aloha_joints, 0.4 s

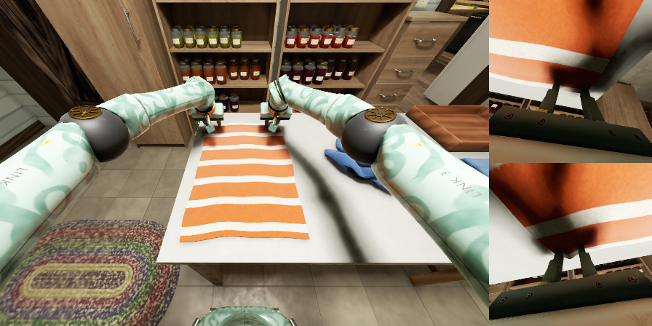R joints 100 1 -106 29 -110 64 -164, 782 -111 18, 48 1 -88, -1 100 0, 29. L joints 100 7 -103 38 99 -64 54, 778 133 18, 49 -1 -87, 0 100 -1, 40. Torso joints 216. Base. Head 0 49. Camera 198 0 426, 66 0 -75, 0 -100 0
[1.754, 0.126, -1.790, 0.657, 1.729, -1.118, 0.949, 0.37, 1.751, 0.013, -1.841, 0.499, -1.927, 1.109, -2.866, 0.27, 0.216, 0.000, 0.000, 0.000, 0.002, 0.849]

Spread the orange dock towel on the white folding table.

[1.744, 0.102, -1.780, 0.617, 1.740, -1.122, 0.930, 0.31, 1.741, -0.015, -1.837, 0.451, -1.918, 1.111, -2.890, 0.20, 0.215, 0.000, 0.000, 0.000, 0.003, 0.849]
